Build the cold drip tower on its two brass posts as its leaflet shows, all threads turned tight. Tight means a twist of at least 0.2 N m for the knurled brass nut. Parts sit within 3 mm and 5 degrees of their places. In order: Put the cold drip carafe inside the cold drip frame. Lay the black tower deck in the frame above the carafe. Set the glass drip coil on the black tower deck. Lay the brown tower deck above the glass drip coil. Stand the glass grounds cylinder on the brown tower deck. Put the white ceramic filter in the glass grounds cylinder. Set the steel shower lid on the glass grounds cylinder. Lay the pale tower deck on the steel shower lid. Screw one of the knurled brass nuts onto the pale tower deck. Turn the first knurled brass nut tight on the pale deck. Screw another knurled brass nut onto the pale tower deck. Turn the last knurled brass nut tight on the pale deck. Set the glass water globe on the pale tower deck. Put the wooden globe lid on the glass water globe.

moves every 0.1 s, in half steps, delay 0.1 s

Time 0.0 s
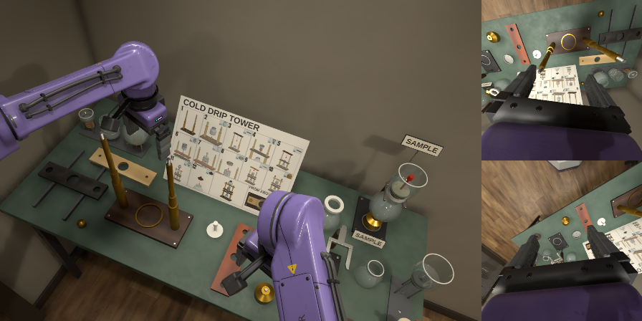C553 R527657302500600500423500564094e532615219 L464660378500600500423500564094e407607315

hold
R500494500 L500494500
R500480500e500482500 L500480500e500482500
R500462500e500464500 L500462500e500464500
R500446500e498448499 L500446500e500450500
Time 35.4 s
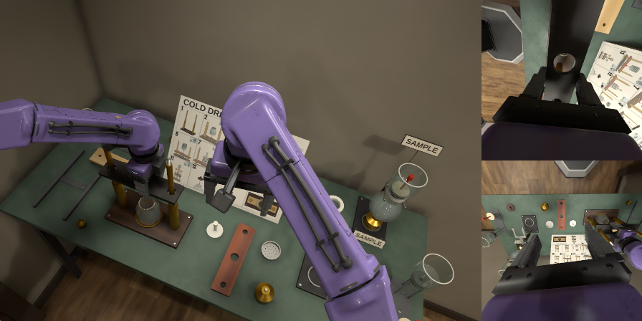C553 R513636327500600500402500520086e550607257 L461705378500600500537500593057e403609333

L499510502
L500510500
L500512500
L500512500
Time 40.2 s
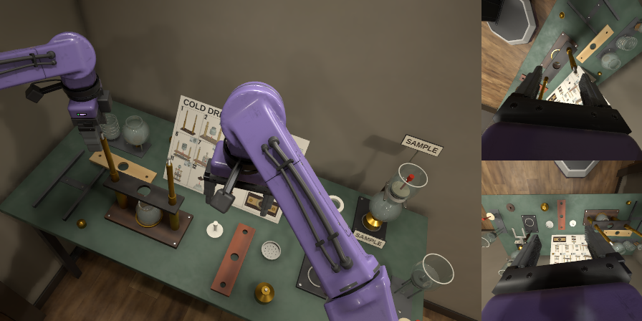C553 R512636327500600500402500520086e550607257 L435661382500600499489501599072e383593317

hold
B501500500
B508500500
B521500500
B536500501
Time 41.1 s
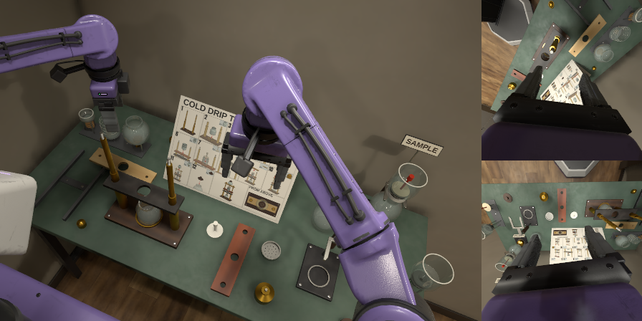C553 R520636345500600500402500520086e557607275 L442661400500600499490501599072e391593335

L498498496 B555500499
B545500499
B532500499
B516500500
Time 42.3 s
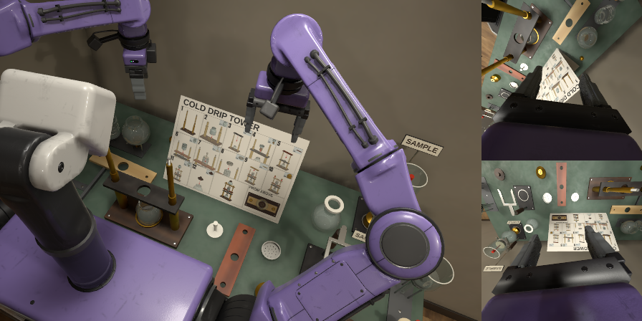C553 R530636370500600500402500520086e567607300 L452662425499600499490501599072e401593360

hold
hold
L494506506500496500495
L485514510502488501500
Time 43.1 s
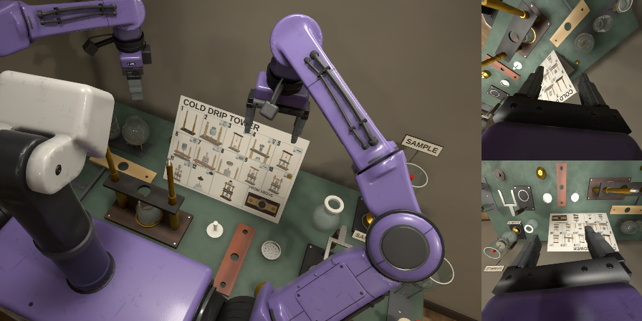C553 R530636370500600500402500520086e567607300 L447666428499600500475500597067e400594361

L405596567500420500500
L401598570500418500500
L401598570502416501500
L400598571502416501500
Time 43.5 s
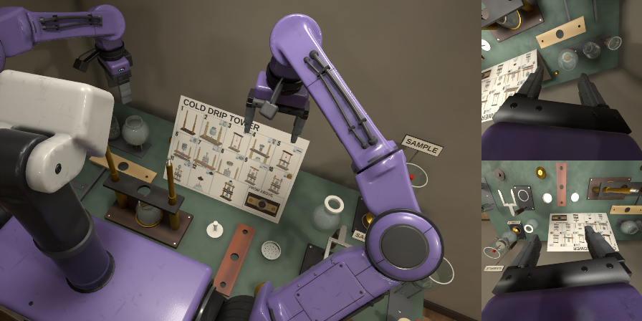C553 R530636370500600500402500520086e567607300 L430683439500600499433501574067e400598368

L400600571502416501500
L400600571503416499500
L400600571503416499500
L401598570502416501500
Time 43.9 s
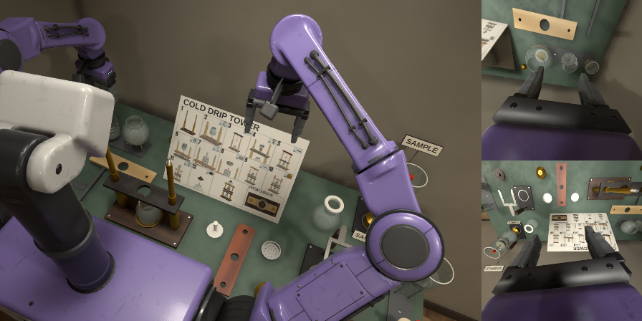C553 R530636370500600500402500520086e567607299 L412701452500600499405500530067e400608378

L405594567502420501500
L412588562502426501500
L429570549503440499500
L448552537503456499500
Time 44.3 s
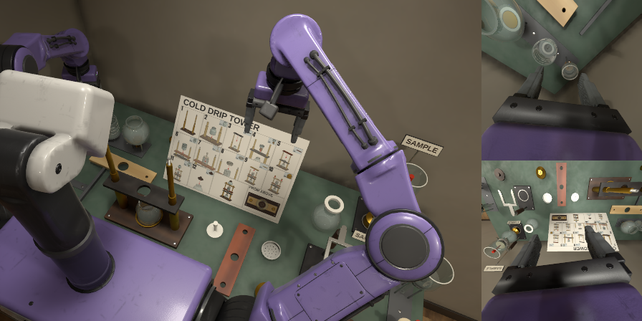C553 R530636370500600500402500520086e567607299 L395718464500600499402500480067e398625389

L471528522503474499500
L488512512502488501500
L500502504502496501500
hold
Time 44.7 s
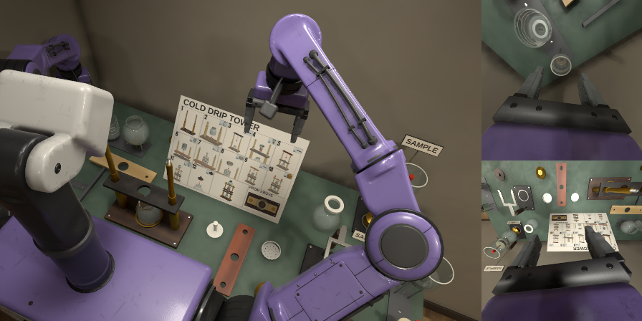C553 R530636370500600500402500520086e567607300 L388725468500600499408500460067e396635393

L500500500
hold
hold
hold
hold
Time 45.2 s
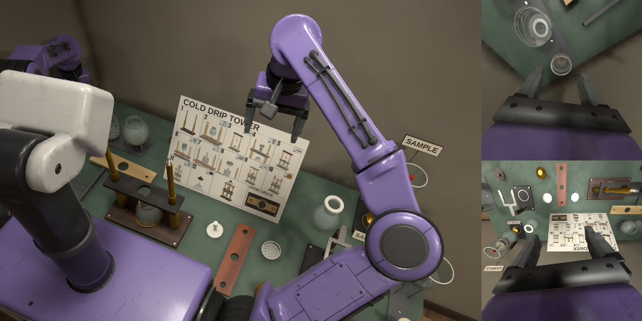C553 R530636370500600500402500520086e567607300 L388725469500600500408500460067e396635393

L500508500
L500520500
L501542498
L503560499
L503564499
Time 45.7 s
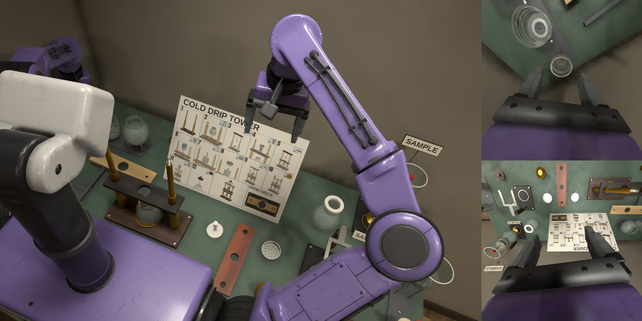C553 R530636370500600500402500520086e567607300 L388729469500600500408500460067e396637393

L500556500
L500536500
L500518500
L500506500
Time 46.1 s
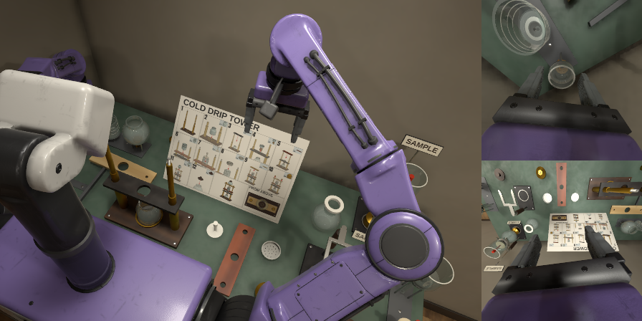C553 R530636370500600500402500520086e567607300 L388739469500600500408500460067e396645395

hold
hold
L500500500500500500470
hold
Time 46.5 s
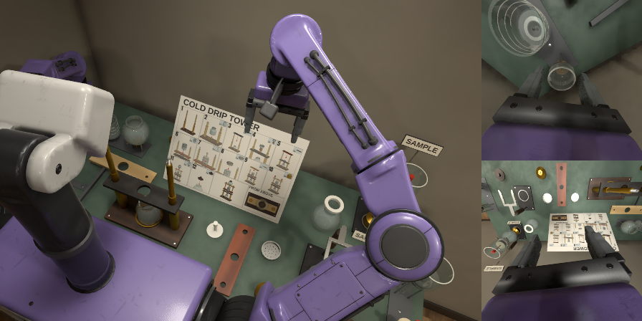C553 R530636370500600500402500520086e567607300 L388740469500600500408500460065e396645395

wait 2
L500498500
L500492500
L500482500
L500464500
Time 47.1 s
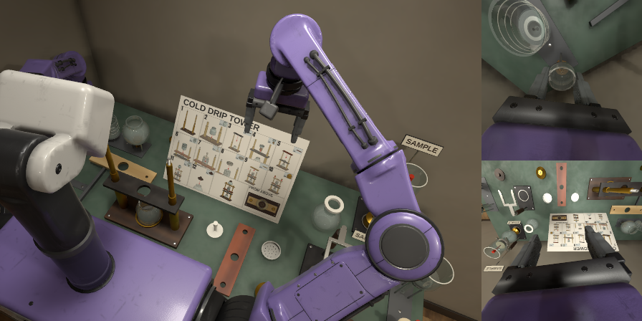C553 R530636370500600500402500520086e567607300 L388740469500600500408500460048e396645395

L501444498
L501428498
L501422498
L500428500
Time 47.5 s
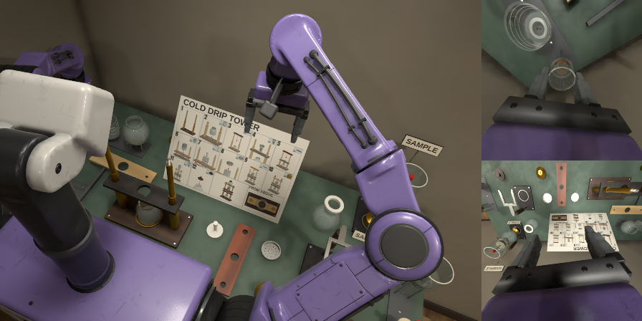C553 R530636370500600500402500520086e567607300 L388731469500600500408500460048e396638394

L500442500
L500464500
L500482500
hold
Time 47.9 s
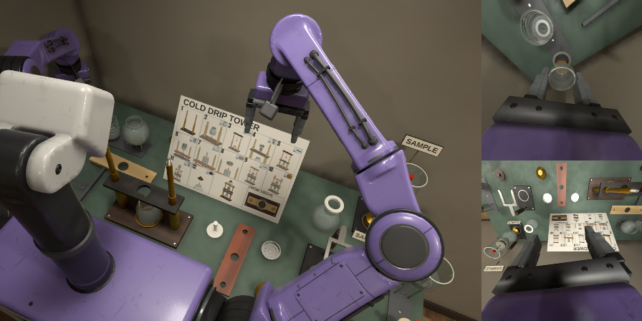C553 R530636370500600500402500520086e567607300 L388720469500600500408500460048e396632392

hold
hold
L505496491500504500500
L512490484500508500500
L532478465500516500500
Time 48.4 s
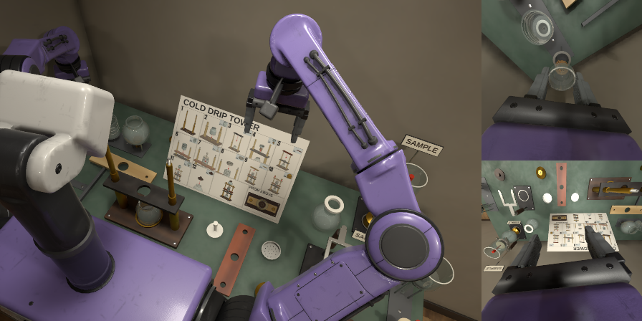C553 R530636370500600500402500520086e567607300 L388719468500600500408500460048e396631391

L550466446500522500500
L572456424500518500500
L588450410500506500500
L602448402498484499500
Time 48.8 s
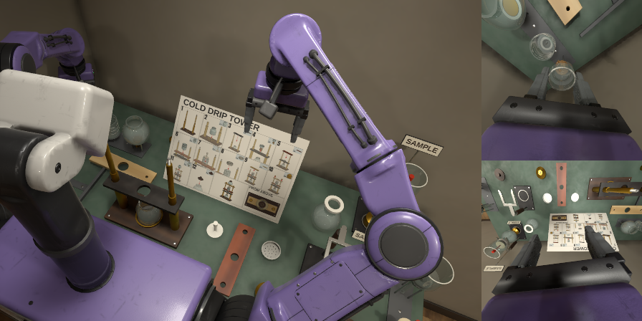C553 R530636370500600500402500520086e567607300 L396714460500600501404500471048e399619386

L607448401498468499500
L610450400498458499500
L611452403497458501500
L612452401497464501500
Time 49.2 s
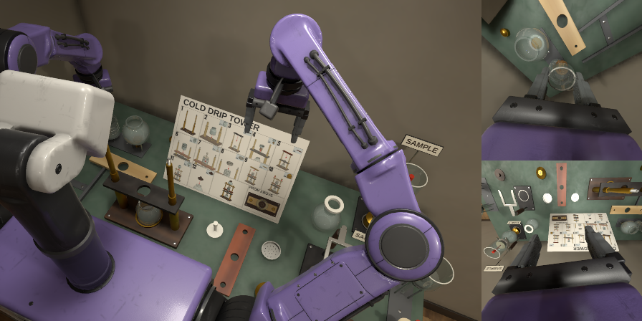C553 R530636370500600500402500520086e567607300 L415705443500600501410501457048e410603373

L612450404498468499500
L613450402498472499500
L612450404497474498500
L611454403497476498500e526472420
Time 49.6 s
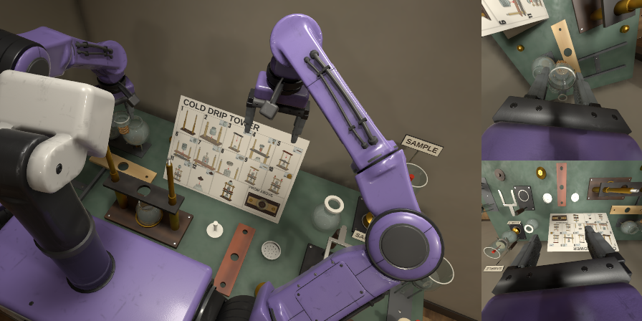C553 R530636370500600500402500520086e567607300 L435696426500600501421500439048e423594357

L604458401498480499500e497472433
L582472395498494499500e472472444
L557488387498510499500e463474448
L521512380498530499500e426474475
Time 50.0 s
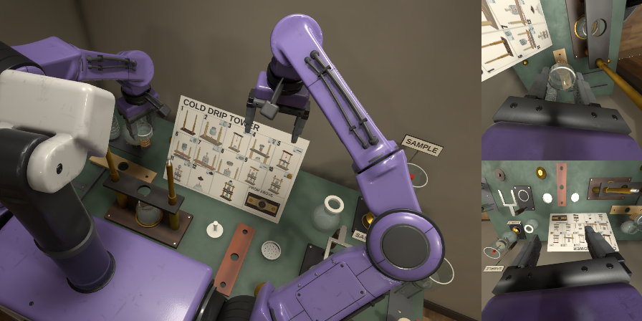C553 R530636370500600500402500520086e567607300 L454689408499600501428500430048e425589343

L498530381498544499500e388480513
L485542396498548499500e394492531
L482548420498542499500e435500527
L488554449498528499500e485506521
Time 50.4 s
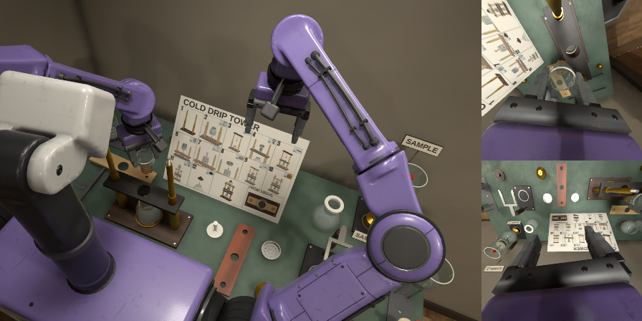C553 R530636370500600500402500520086e567607300 L456693388500600501414500448048e409585342

L496558472e514508524
L500560488500506500500e529512529
L499556497500502500500
L498546499
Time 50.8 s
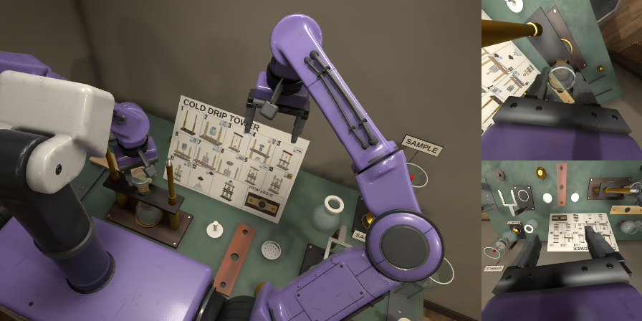C553 R530636370500600500402500520086e567607300 L455703381500600500409500460048e409587346

L498534499
L500520500
hold
hold
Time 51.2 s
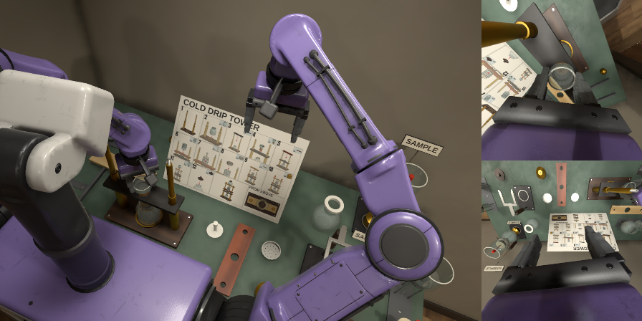C553 R530636370500600500402500520086e567607300 L454711381500600500408500460048e414589350

hold
hold
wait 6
L500502500
L500504500
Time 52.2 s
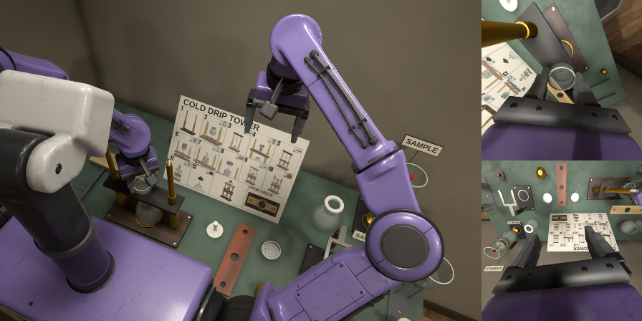C553 R530636370500600500402500520086e567607300 L454711381500600500408500460048e414589350

L500508500
L499510502
L499512502
L500512500
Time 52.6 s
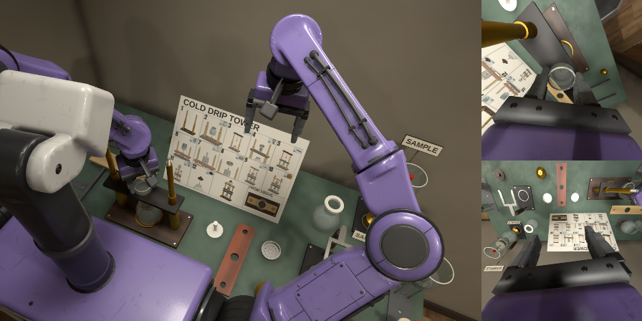C553 R530636370500600500402500520086e567607300 L454712381500600500408500460048e415589351

L498512499502500501500
L498512499
L500512500
L500512500
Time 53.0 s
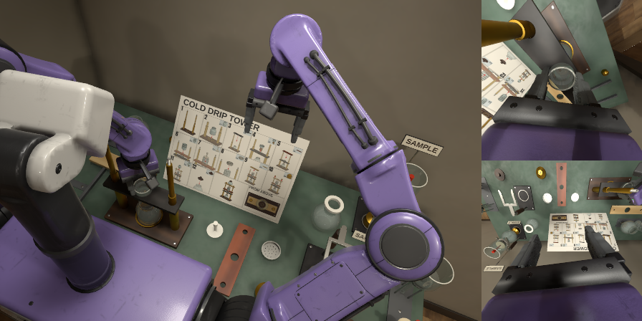C553 R530636370500600500402500520086e567607300 L454714381500600501408500460048e417590351

L500510500
L500508500
L500506500
L500500500
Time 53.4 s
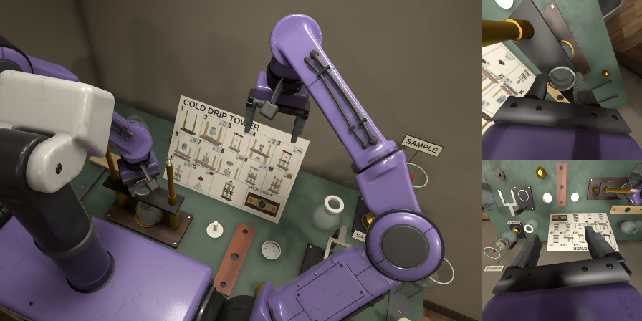C553 R530636370500600500402500520086e567607300 L454716381500600501408500460048e418591352

hold
hold
hold
hold
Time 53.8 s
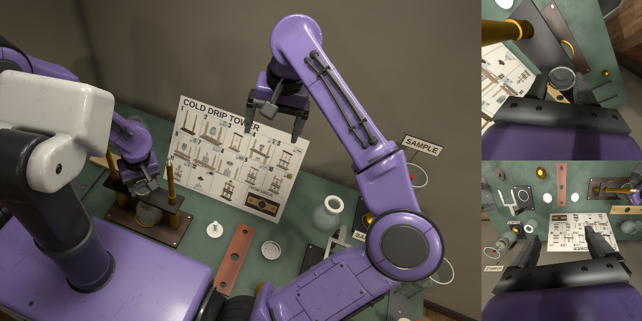C553 R530636370500600500402500520086e567607300 L454716381500600501408500460048e418591352

hold
R500508500500500500492 L500500500500500500516
R499520497
R497548494500502500500 L500494500
R496576491500504500500 L500488500
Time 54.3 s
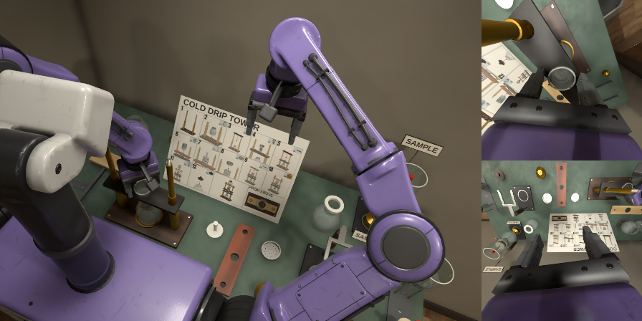C553 R530638370500600500402500520078e567608299 L454716381500600501408500460064e418591352

R496608486500506500500e541548497 L499476506
R495628485500506500500e546560497 L499468518498502499500
R494644483500506500500e545566499 L496464546497504498500
R492648482500506500500e538564499 L491472574494506499500
